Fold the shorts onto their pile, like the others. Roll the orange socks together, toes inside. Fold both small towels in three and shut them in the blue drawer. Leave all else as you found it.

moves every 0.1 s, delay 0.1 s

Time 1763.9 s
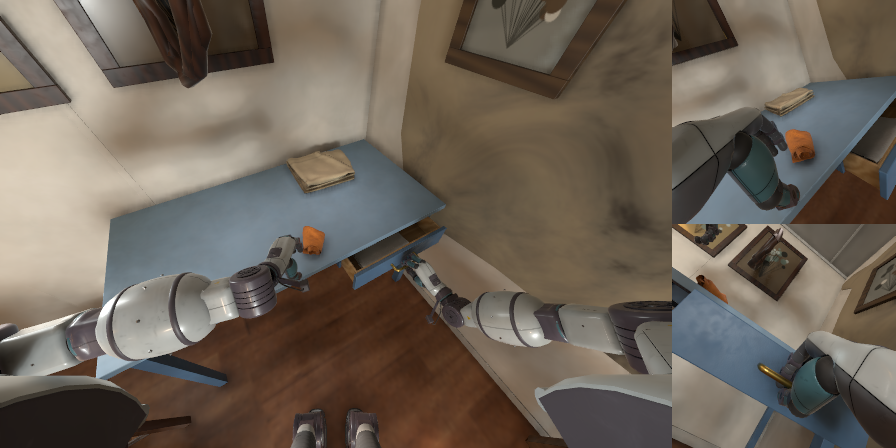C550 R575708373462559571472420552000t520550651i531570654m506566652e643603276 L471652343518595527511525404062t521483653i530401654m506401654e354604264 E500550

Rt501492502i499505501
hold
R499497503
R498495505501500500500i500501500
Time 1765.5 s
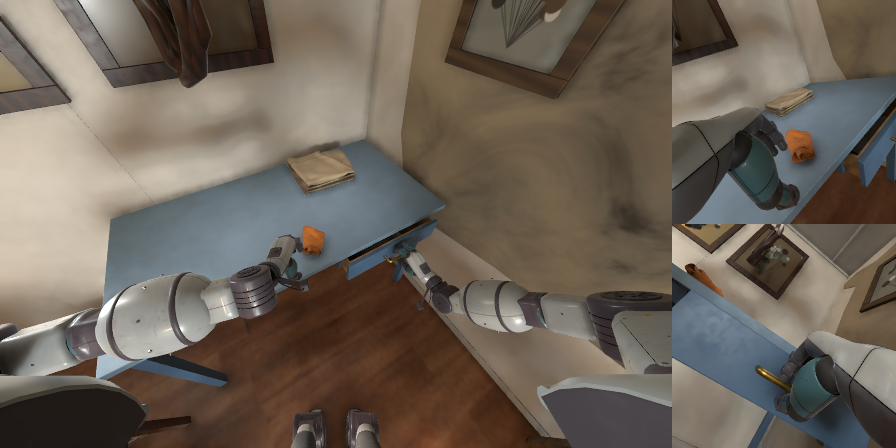C550 R569706384462559572472419551016t521540653i530577655m506576655e638605282 L471652343518595527511525404062t521483653i530401654m506401654e354604264 E500550

R494499510i500499500
R495499509
R496499507
Rm500506501
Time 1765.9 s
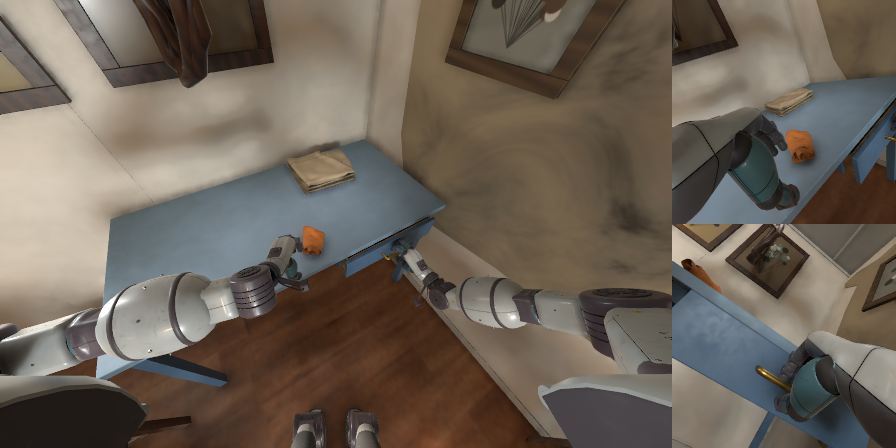C550 R567706388462559572472419551016t521540653i530576655m506576655e636606284 L471652344518595527511525404062t521483653i530401654m506401654e354604264 E500550

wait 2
R499499503
R498499504
R497499506
R496499507m500505502
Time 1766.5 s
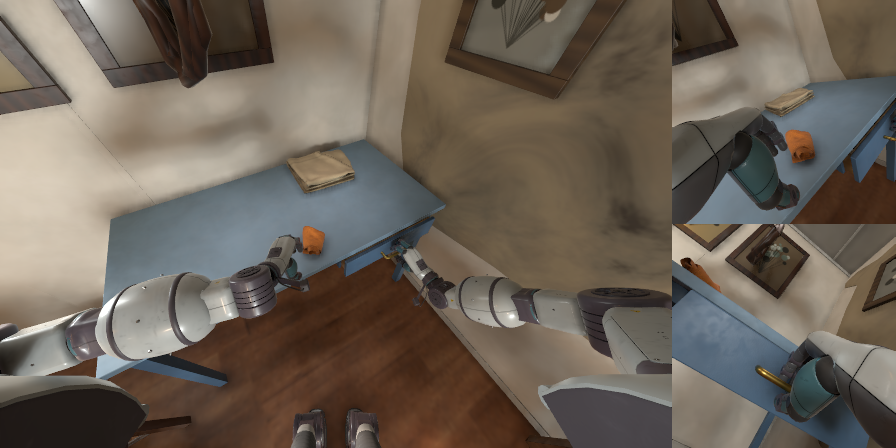C550 R566706388462559572472419551016t521540653i530576655m506577654e636606284 L471652344518595527511525404062t521483653i530401654m506401654e354604264 E500550

R496499507
R496499507
R496499507
R496499507
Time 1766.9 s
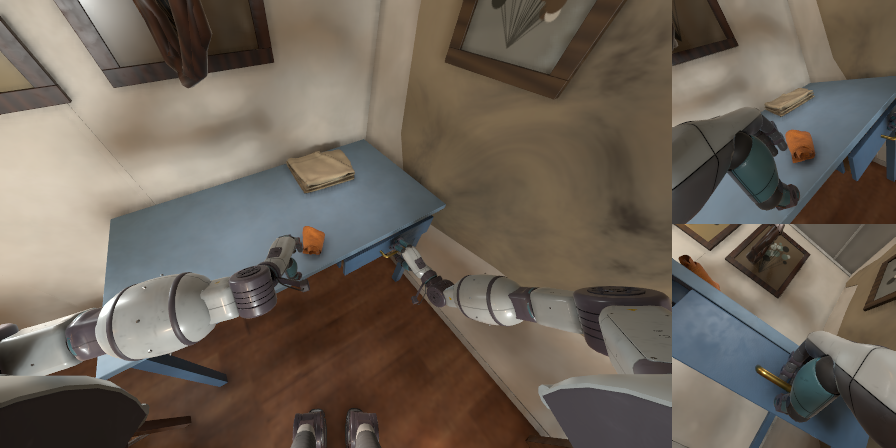C550 R565707390462559572472419551016t521540653i530576655m506577655e635607285 L471652343518595527511525404062t521483653i530401654m506401654e354604264 E500550

R496499507
R497499507
R497499506m500504502
R497499506m500503501
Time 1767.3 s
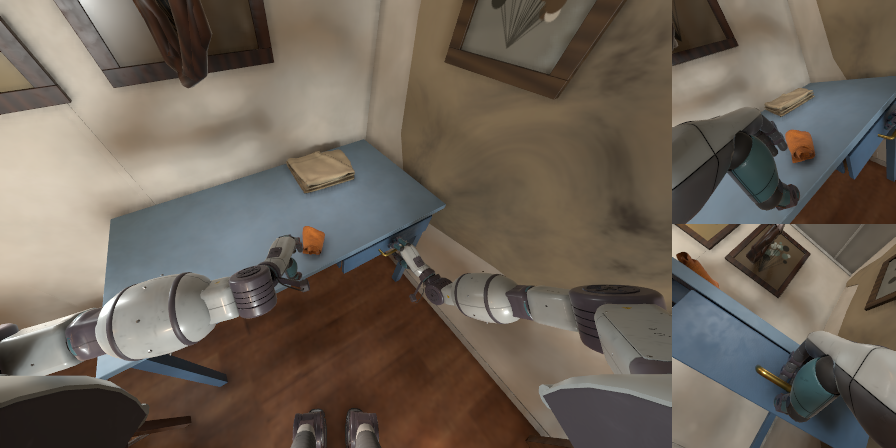C550 R564707392462559572472419551016t521540653i530576655m506577655e633607286 L471652344518595527511525404062t521483653i530401654m506401654e354604264 E500550

R496499507
R496499507
R496499507
R496499507
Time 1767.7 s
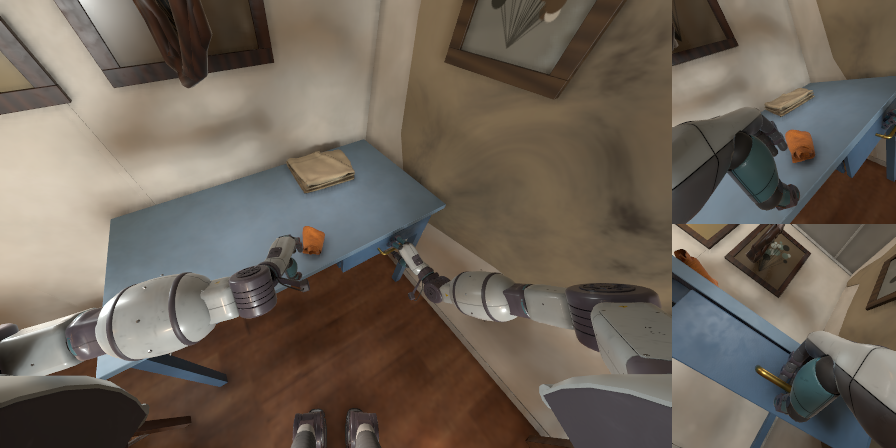C550 R563706394462559572472419551016t521540653i530576655m506577655e632608287 L471652344518595527511525404062t521483653i530401654m506401654e354604264 E500550

R496499507
R496500506
R497500506
R496500507
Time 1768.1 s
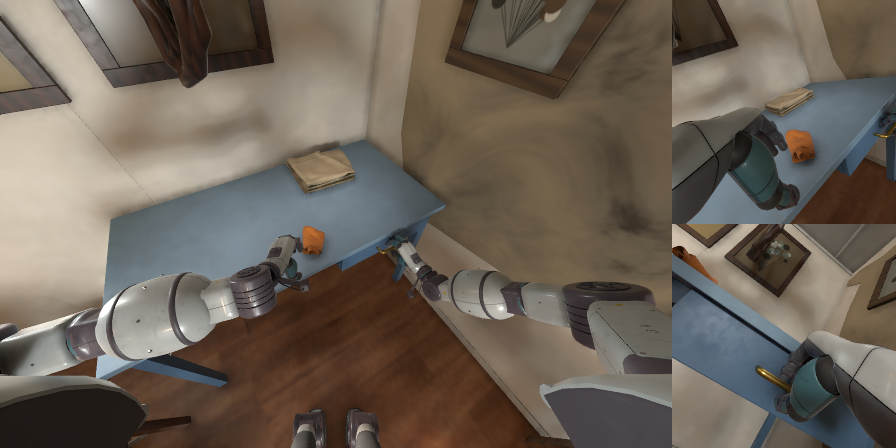C550 R562706395462558572472419551015t521540653i530576655m506576654e631608288 L471652344518595527511525404062t521483653i530401654m506401654e354604264 E500550

R496500508
R495500509i500501500
R494501510i500502500
R500501501500500500500i500503500m500508503
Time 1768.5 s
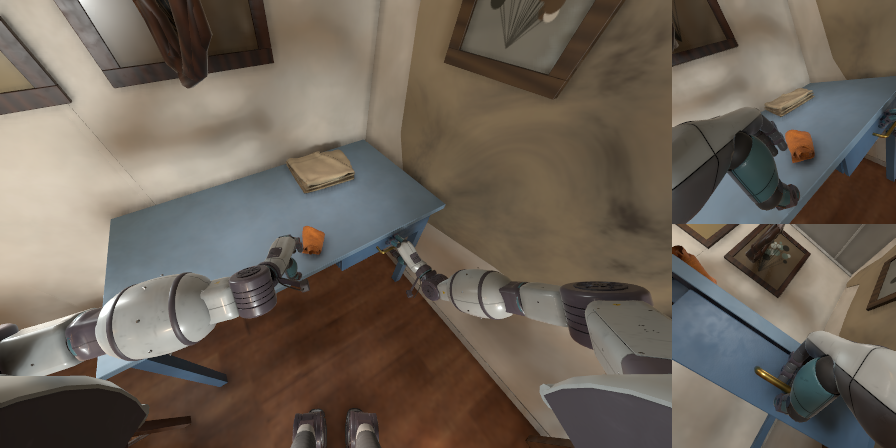C549 R562706396462558573472418551013t521540653i530574654m506573653e631609289 L470652344518595527511525404062t521483653i530401654m506401654e354604264 E500550

Ri500504501m500510504
Ri500503501m500510504
Ri500500501
Rm499507502
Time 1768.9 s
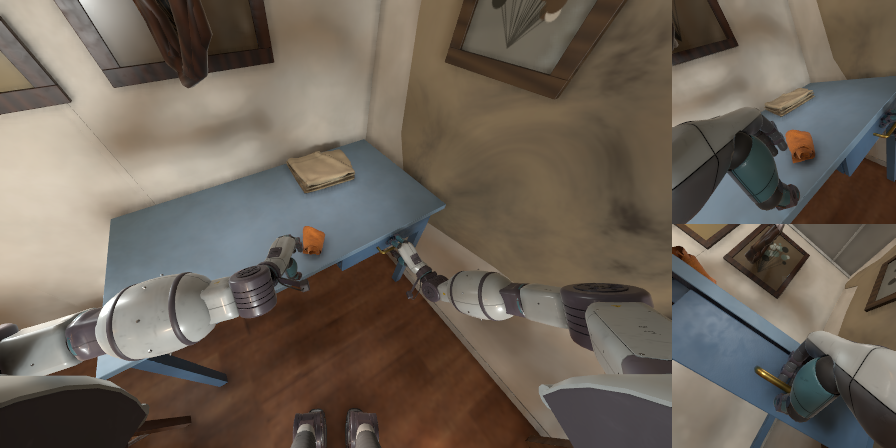C550 R562706395463557573473418550016t521540653i530576655m506576655e631609288 L471652344518595527511525404062t521483653i530401654m506401654e354604264 E500550

hold
Rt500497500i500503499m499509501
R500499502i500504499
R501499501
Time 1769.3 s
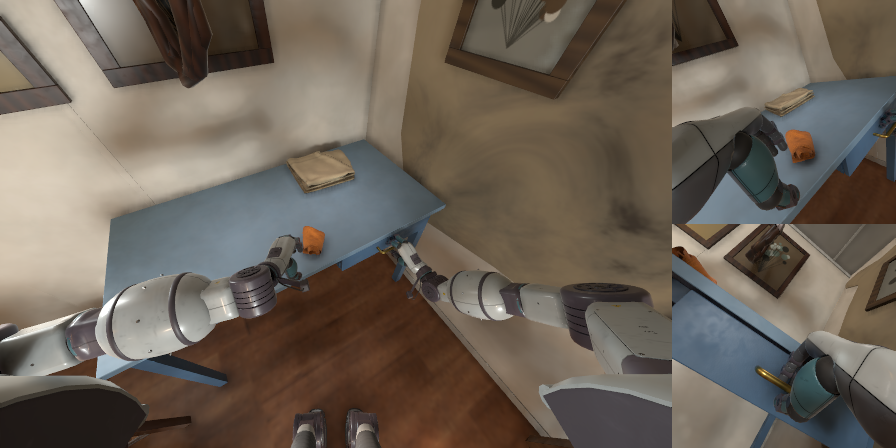C550 R562706395463557573472418550018t521539653i530577655m506577654e631609288 L471652344518595527511525404062t521483653i530401654m506401654e354604264 E500550

R502498500t500496501i500504501m500512502
R502498498i500503500m500511501
R502496496t500494500i500505500m500513500
R503494494t500498500i500501500m500508501
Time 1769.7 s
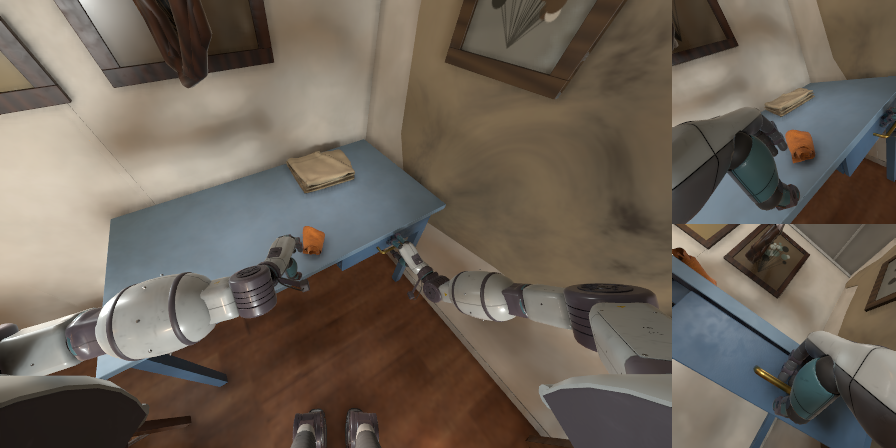C550 R563706394463558573472418550029t521535653i530582655m506586655e632608287 L471652344518595527511525404062t521483653i530401654m506401654e354604264 E500550

R505491490t500496500i500504500m500507500
R508488486t500497500m500504500
R509485482t500494500i500506500m500500499
R510481480499500500500t500497500i500503500m500495499 L500499499t500502500i500498500m500498500
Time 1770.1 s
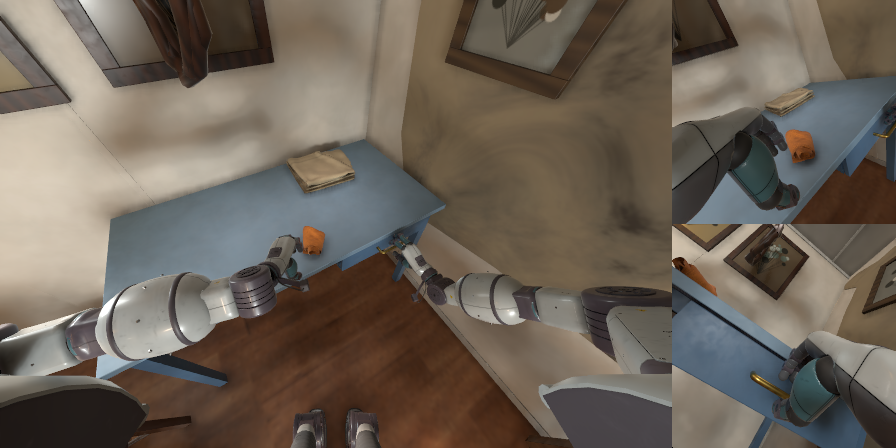C550 R565702389463558573472418551039t521531653i530586654m505594655e637605284 L471652343518595527511525404062t521483653i530401654m506401654e354604264 E500550

R509478479496501499500t500495500i500505500m500498499 L499498496501500501500
R508477480494502499500i500503500m500498500 L497497493502501501500t500502500i500498500
R507477480494502499500t500494500i500506500m500504500 L497497490503501501500t500503500i500497500m500497500
R506478479496503500500t500498500i500501500m500501500 L496498490504500501500t500502500i500498500m500498500
